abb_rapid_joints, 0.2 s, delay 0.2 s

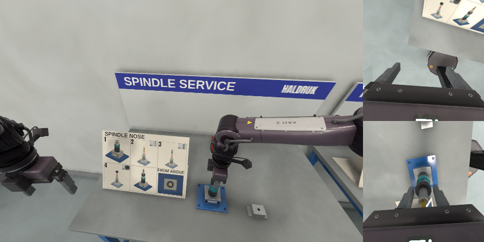R joints 104 35 -118 103 -68 6 79, 467 -158 156, 0 0 -100, -97 23 0, 45. L joints 0 131 0 127 -62 31 135, 362 363 314, 0 0 -100, 0 -100 0, 110. Torso joints 843. Base. Camera 142 -2 718, 80 -3 -61, -3 -100 0
T_ROB_R: MoveAbsJ [103.8,35.4,-118.4,103.2,-67.6,6.3,79.3], vmax, fine, tool0;
T_ROB_R: g_MoveTo 45.3;
T_ROB_L: MoveAbsJ [0.0,130.7,0.0,127.0,-62.4,31.4,134.9], vmax, fine, tool0;
T_ROB_L: g_MoveTo 110.0;
Set_torso [843.3];
Set_base [0.0,0.0,0.0];

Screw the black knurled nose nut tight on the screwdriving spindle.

T_ROB_R: MoveAbsJ [108.5,33.4,-124.5,104.2,-62.8,9.0,32.6], vmax, fine, tool0;
T_ROB_L: MoveAbsJ [0.1,130.8,0.0,126.9,-62.5,31.6,134.9], vmax, fine, tool0;
Set_torso [842.3];
Set_base [0.1,0.0,0.0];
